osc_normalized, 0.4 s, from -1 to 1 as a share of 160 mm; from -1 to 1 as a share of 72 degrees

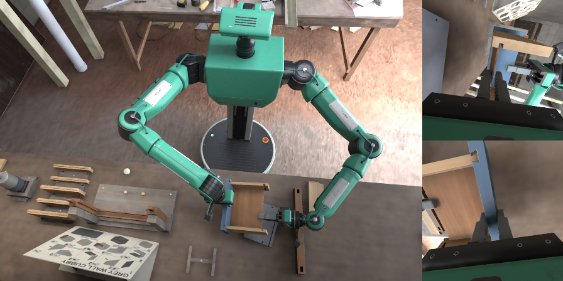R 621 -21 172, 1 26 -97, -1 -97 -26, 18. L 651 132 144, -1 -97 -24, 1 -24 97, 8. Base. Camera 899 13 1269, -46 -11 -88, -13 99 -5

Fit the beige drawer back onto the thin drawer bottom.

[0.000, -0.002, 0.000, 0.000, 0.000, 0.000, 1.00, -0.001, 0.062, 0.017, 0.000, 0.000, 0.000, 0.63, 0.000, 0.000, 0.000]
